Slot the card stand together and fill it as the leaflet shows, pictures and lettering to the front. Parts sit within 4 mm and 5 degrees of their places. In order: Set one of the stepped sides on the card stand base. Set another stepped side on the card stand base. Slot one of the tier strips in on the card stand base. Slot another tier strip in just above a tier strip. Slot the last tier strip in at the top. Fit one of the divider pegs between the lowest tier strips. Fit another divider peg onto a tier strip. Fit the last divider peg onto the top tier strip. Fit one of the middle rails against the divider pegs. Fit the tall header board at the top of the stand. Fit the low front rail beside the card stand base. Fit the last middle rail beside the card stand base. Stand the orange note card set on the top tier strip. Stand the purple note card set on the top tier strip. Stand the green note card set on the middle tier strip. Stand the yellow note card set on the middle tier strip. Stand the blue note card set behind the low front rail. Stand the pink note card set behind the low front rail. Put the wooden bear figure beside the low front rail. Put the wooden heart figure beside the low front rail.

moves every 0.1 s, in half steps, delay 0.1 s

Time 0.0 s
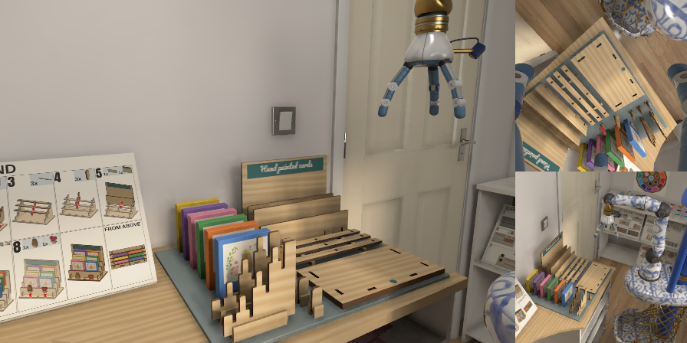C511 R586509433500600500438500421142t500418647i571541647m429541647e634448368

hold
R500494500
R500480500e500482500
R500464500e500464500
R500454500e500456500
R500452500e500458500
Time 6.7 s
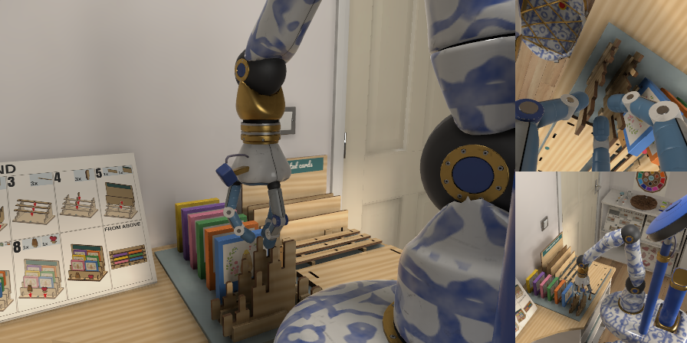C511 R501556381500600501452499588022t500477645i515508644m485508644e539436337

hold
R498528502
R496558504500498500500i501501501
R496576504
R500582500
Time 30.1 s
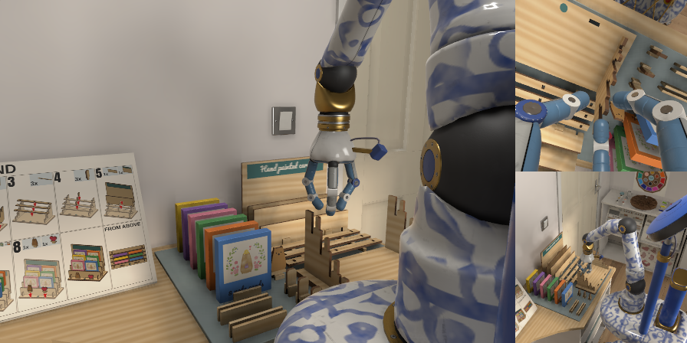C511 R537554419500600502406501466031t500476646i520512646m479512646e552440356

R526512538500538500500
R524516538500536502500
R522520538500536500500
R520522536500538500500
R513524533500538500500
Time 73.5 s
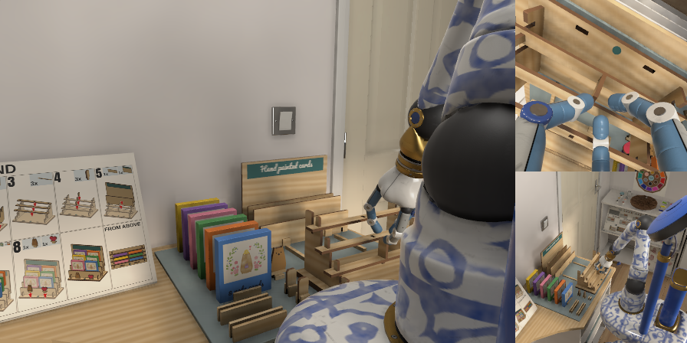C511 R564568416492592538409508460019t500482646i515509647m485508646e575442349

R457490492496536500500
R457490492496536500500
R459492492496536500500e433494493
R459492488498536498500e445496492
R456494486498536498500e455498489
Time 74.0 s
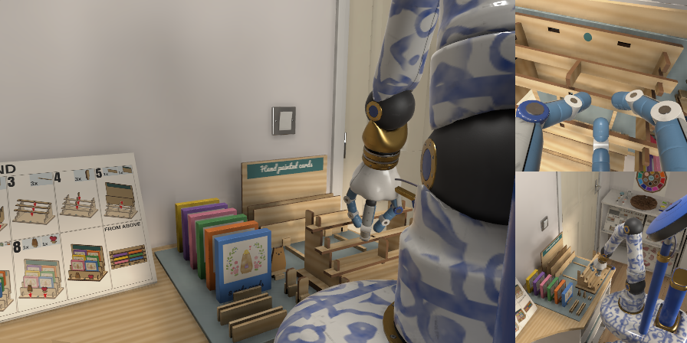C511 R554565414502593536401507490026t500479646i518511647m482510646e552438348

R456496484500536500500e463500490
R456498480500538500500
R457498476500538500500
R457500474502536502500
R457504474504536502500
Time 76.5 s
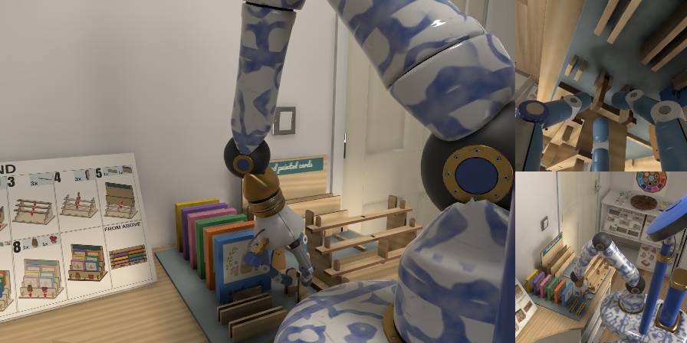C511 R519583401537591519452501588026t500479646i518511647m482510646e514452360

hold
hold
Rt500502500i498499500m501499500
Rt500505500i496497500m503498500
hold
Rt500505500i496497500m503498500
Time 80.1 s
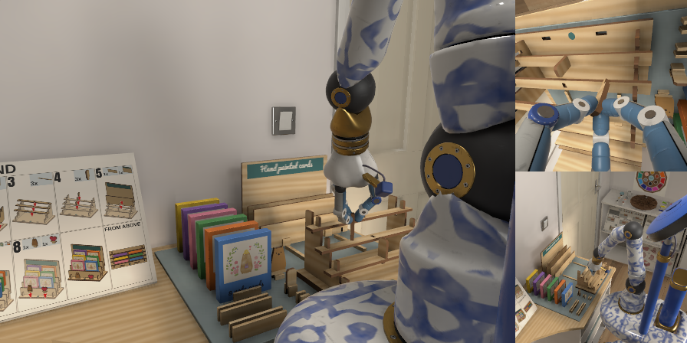C511 R545558412512592536401508514003t500488646i506504645m492504644e546436340

R535494531500464498500
R535496531500464498500
R535496531502464498500
R535498531502464500500
R535500529500464500500
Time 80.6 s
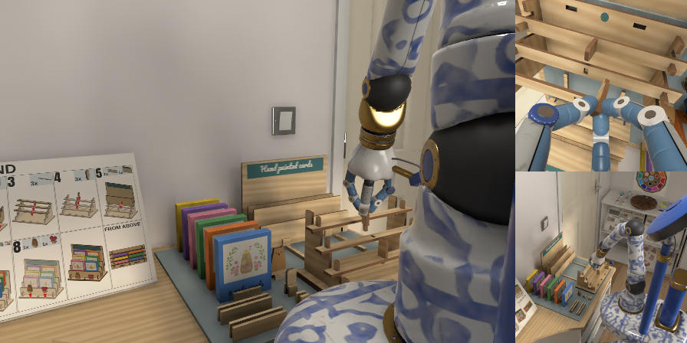C511 R554557421501592538402509480003t500487646i506504645m492504644e553437344

R533504529500466498500
R525516524500472498500
R516524514500482500500t500515492i499491497
R509518507500492500500
hold
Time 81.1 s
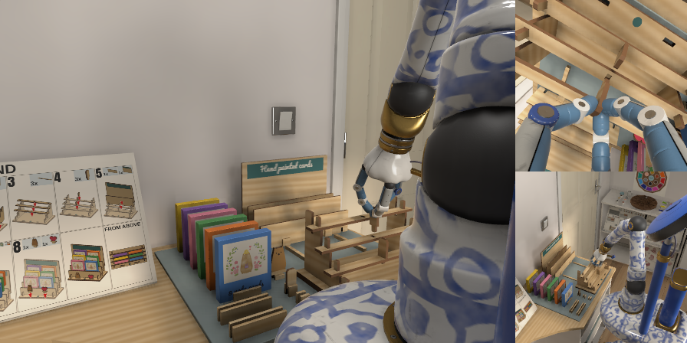C511 R561560427491593536410509457003t500488646i506504645m492504644e565440351

R500500500502500500500
hold
hold
R500500500500498502500
R500504498501496506500
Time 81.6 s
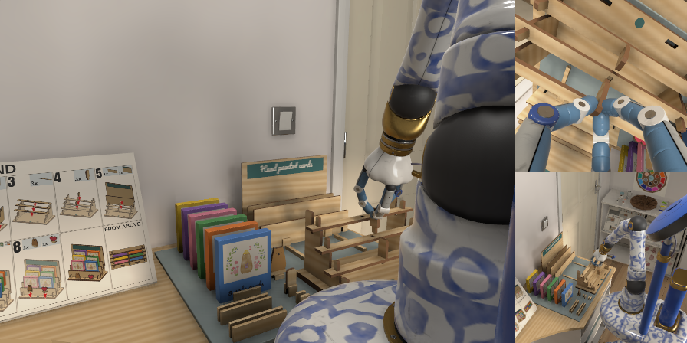C511 R561561427491592537410509456003t500488646i506504645m492504644e566440352

R500506496503494510500
R500506498503494508500
R502506500
R500506500
R500506500
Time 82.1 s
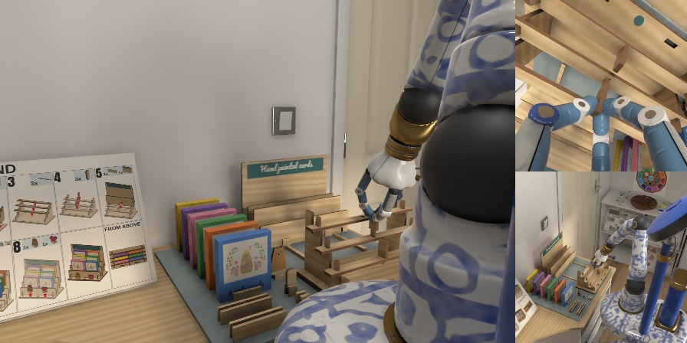C511 R561562426485591538412505453003t500488646i506504645m492504644e573442352

R500508500
R500510500
R500510500
R500508500
R500508500
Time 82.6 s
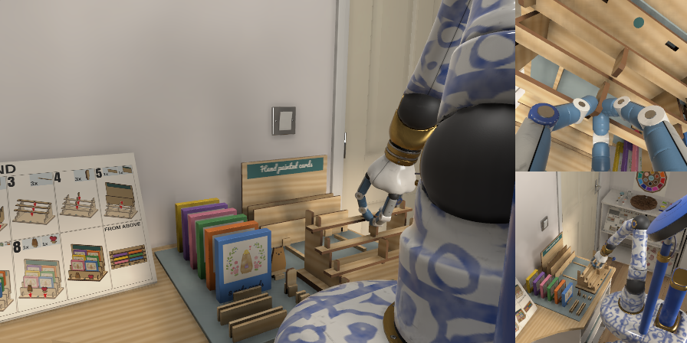C511 R561564426485591538412505453003t500488646i506504645m492504644e574443353

R500508498
R500506498
R500504500
hold
R500500500
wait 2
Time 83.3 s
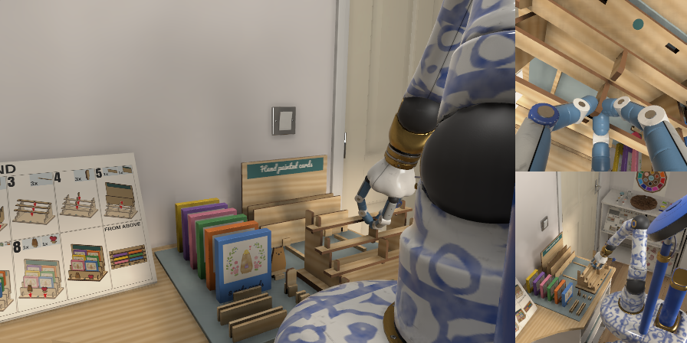C511 R561566426485591538412505453003t500488646i506504645m492504644e574444355

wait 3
R500498500t500513494i498495498m502495498
Rt500505498i500497499m501497499
R500498500t500499500i501500500m499500500
R500498498t500499500i501500500m499500500
R502496498t500499499i502501500m498501500
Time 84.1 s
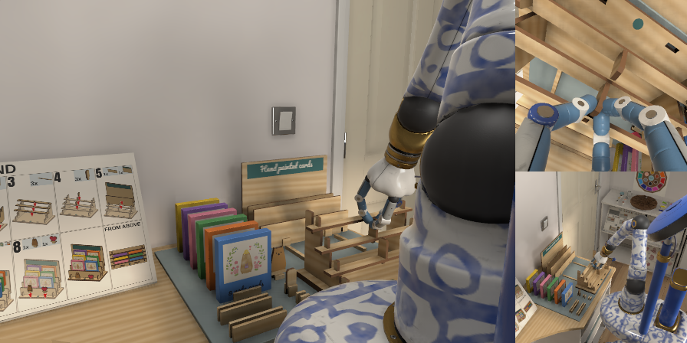C511 R561566426485591538412505453006t500486647i507505645m492505645e574443354

R502496496t500498499i502501500m497501500
R502496496t500498499i503501500m497501500
R502496498t500498500
Ri504502501m498501501
Ri504502501m497502501
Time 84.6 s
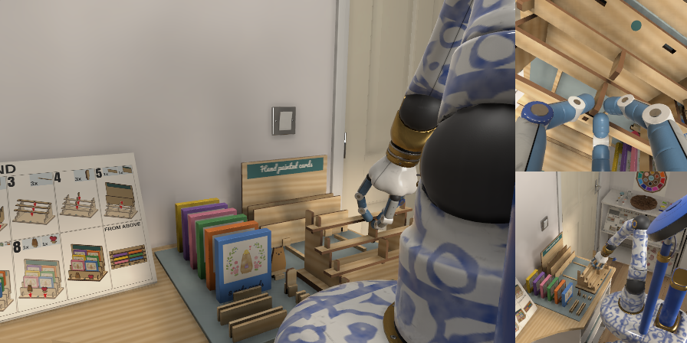C511 R561565425485591538412505453012t500483646i510506645m489506644e574443353

Ri504502501m497502501
Ri503501501m498502501
R500496498
R501480490m499501501
R498464482500504500500
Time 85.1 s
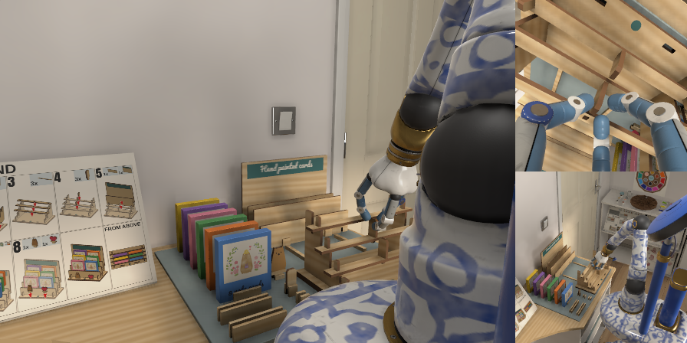C511 R561564425485591538412505453018t500483647i514508646m486509646e574443353

R485468475498516500500
R469482473496528502500t500498500i502501500m498501500
R459492476496534504500
R457498476494536505500t500499500
R457500476494536505500
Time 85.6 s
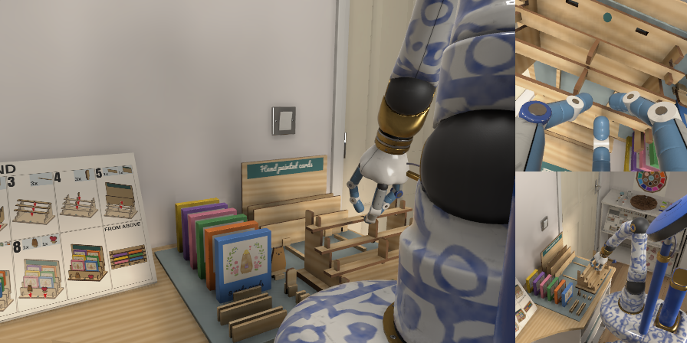C511 R554558418492592538404502474022t500481647i516509646m484510646e562437344

R455500476494536505500
R455502476494536505500
R455504476494536505500
R456504478496536504500
R455502476496538504500
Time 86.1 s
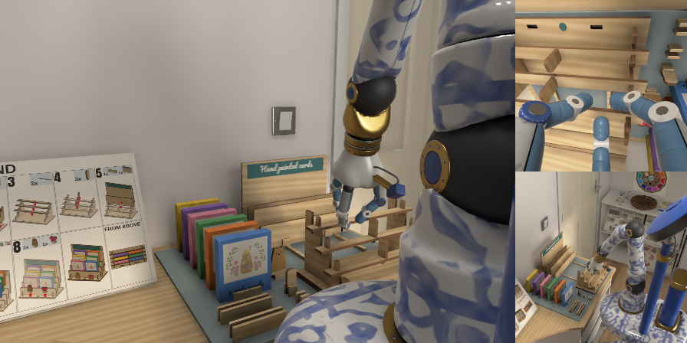C511 R543559412501594535400498508022t500481647i516509646m484510646e550436341

R455506476496538504500
R455510476496538504500
R456514478496536504500
R454516483497536506500
R455520489497538506500e477508527
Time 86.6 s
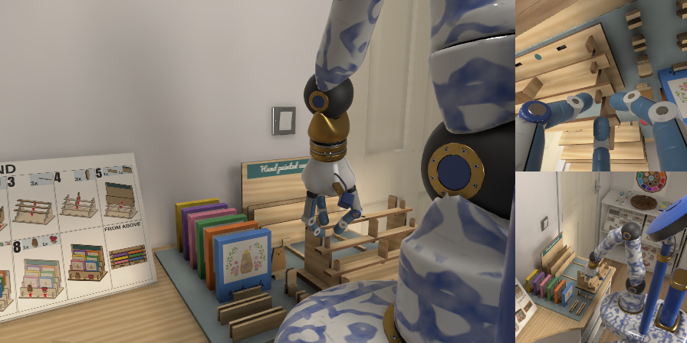C511 R531561405510594531409495542022t500481647i516509646m484510646e543436341

R457524492499538506500
R462530498498536504500
R462534506496536504500
R465536512497536506500
R469538515499536506500
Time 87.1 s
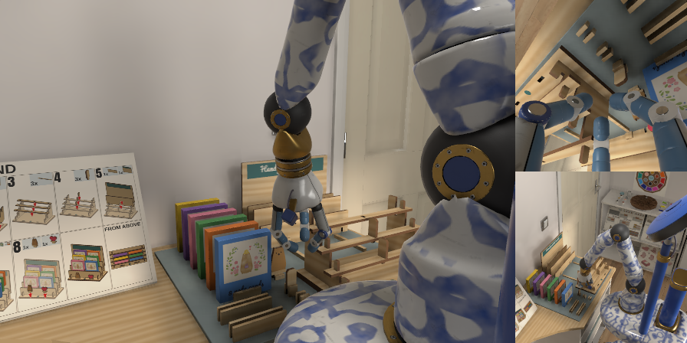C511 R520569405516596525430493571022t500481647i516509646m484510646e534440350

R472538517499536506500
R474536517499530506500
R485522510498518504500
hold
hold
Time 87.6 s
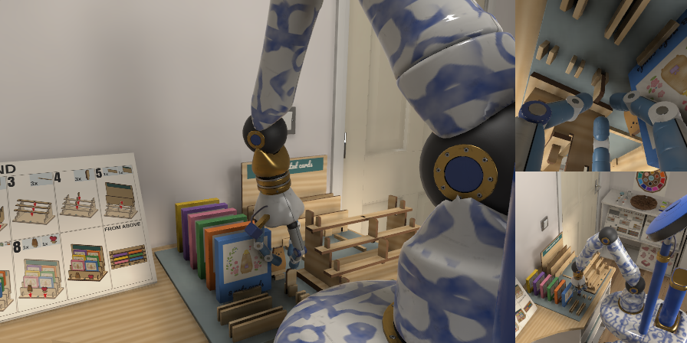C511 R514578408518597519451492587022t500481647i516509646m484510646e524447360

hold
R502514504
R505528506
R505532508
R507528505
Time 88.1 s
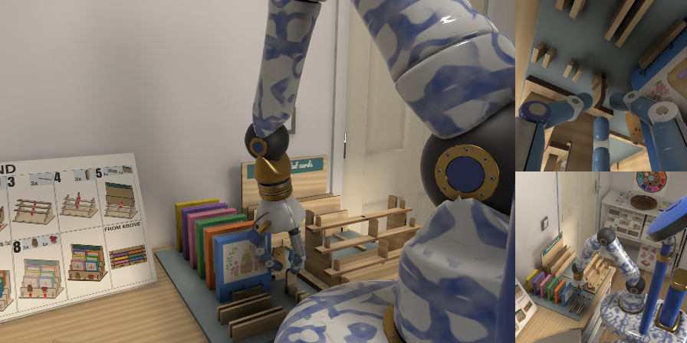C511 R515582409517597519451492587022t500481647i516509646m484510646e522449362

R504516504
hold
R500500500
Rt500503500i498499500m502499500
Rt500505500i496498500m504498500
Rt500505500
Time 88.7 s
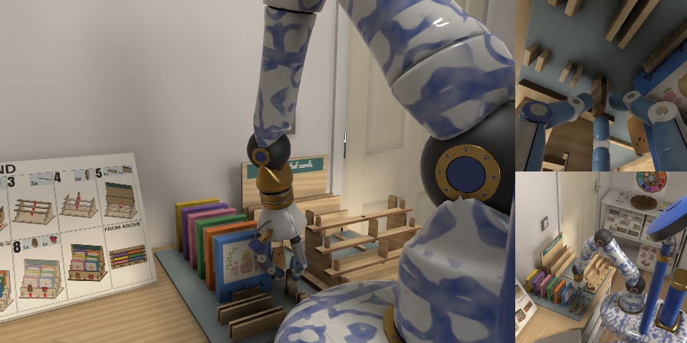C511 R516585410517597519450492586020t500483647i515509646m484509646e520452364

Rt500505500i496498500m504497500
Rt500505500i496497500m504497500
Rt500505500i496497500m504497500
Rt500502499i497498499m502498499
Rt500507496i492495495m507495495
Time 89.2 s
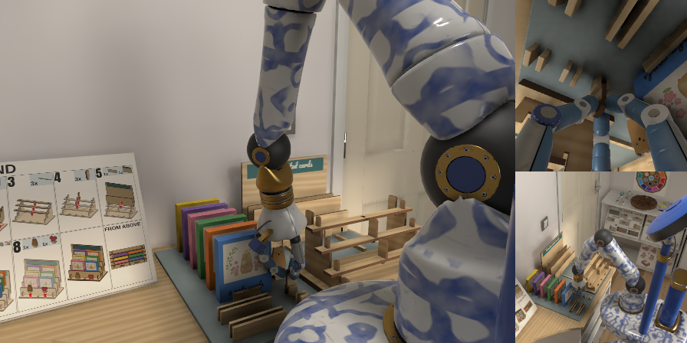C511 R516584410517597519450492586010t500488648i511507647m489507647e520451364

Rt500511493i487492491m512492491
Rt500512493i488491492m512492492
Rt500512493i492491494m508492494
Rt500511494i491492493m510492493
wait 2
R500474500
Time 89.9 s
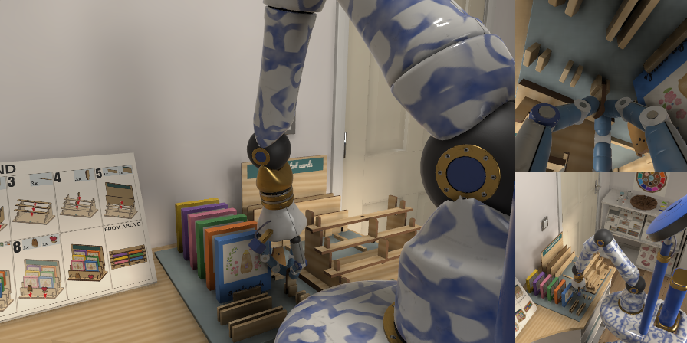C511 R516585410517597519450492586003t500489646i506506644m493506644e520452365

R500448500500498500500
R506434501500488498500
R508432503500476498500
R510434503500470498500
R513436505498466498500
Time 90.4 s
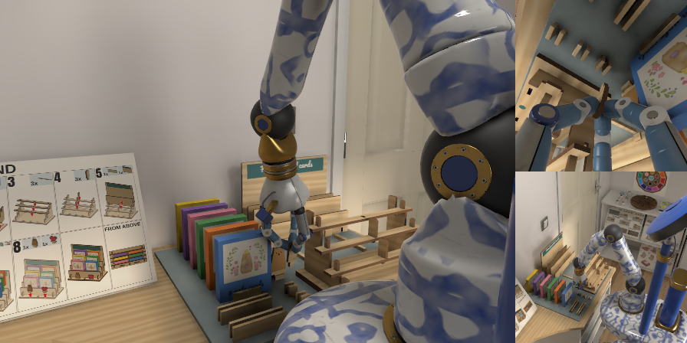C511 R517570410515596521440492580003t500489646i506506644m494506644e530444357

R511440507498464498500
R513444509500464496500
R515446510500464496500
R517448510498464498500
R522452514498466498500
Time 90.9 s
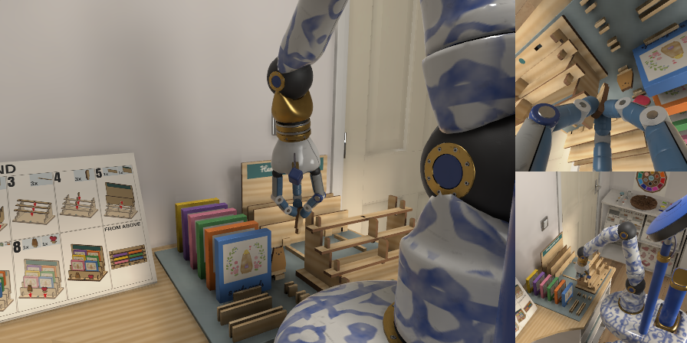C511 R520553412510596525416494555003t500489646i506506644m494506644e541438346

R526456517500466496500
R532464519500464496500
R538472520500464496500
R543482524500464496500
R545492528499464494500
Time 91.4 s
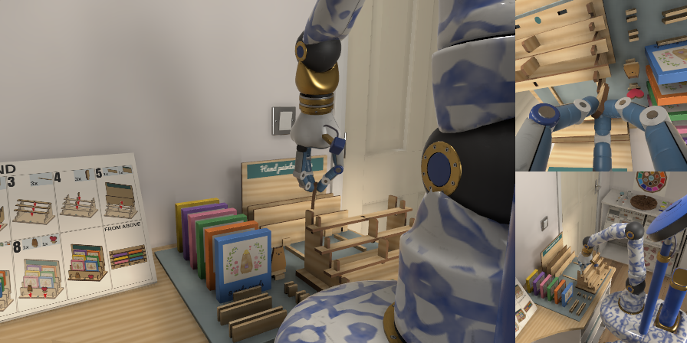C511 R529543417504597526403497524003t500489646i506506644m494506644e547436338

R547500529499466494500
R549504529500464496500
R551506529500464496500
R551508529499464494500i492493494m509493494
R551510529499464494500
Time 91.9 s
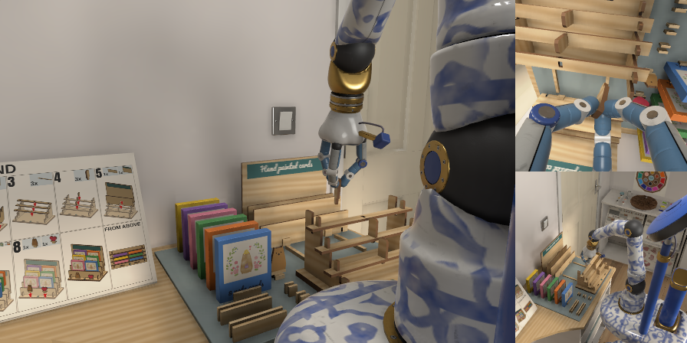C511 R540544424499597525400501493003t500489646i506506644m494506644e550436343

R551510529500466496500
R551512529502466496500
R549518527502466496500
R536528518500474496500
R521532512500486498500
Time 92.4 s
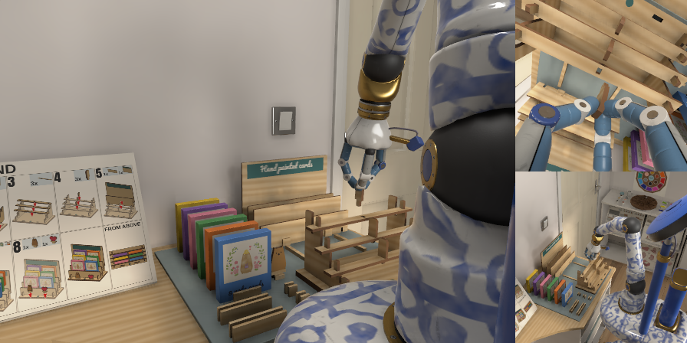C511 R555548433494597523409504458003t500489646i506506644m494506644e555439352

R509520505500494500500
hold
R500500500
hold
R500500500502500498500
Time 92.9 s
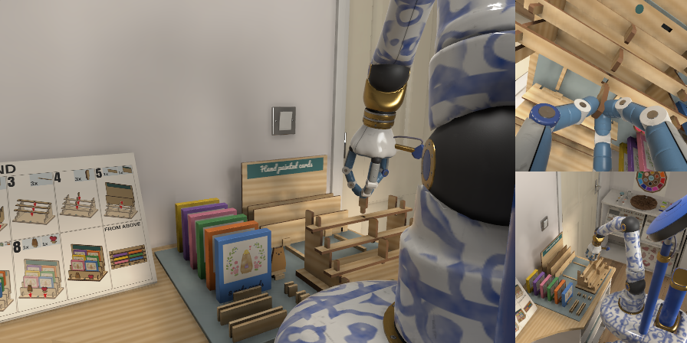C511 R557552434493597523411504454003t500489646i506506644m494506644e557441356

R500504500502498498500
R500506500502498498500
R500508500
R500508500500500498500
R500506498
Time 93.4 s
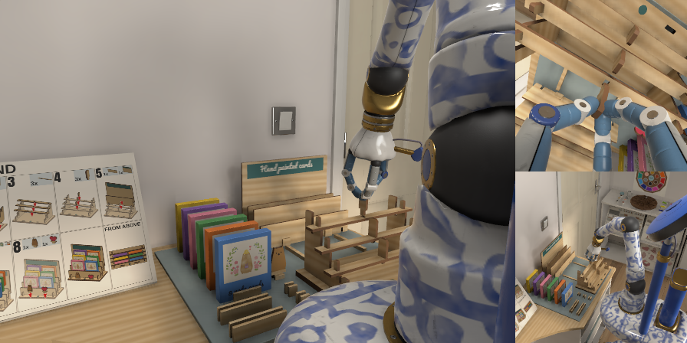C511 R557553434495597524412507454003t500489646i506506644m494506644e557441356

R500506500
R500508500
R500508500
R500508500
R500508500
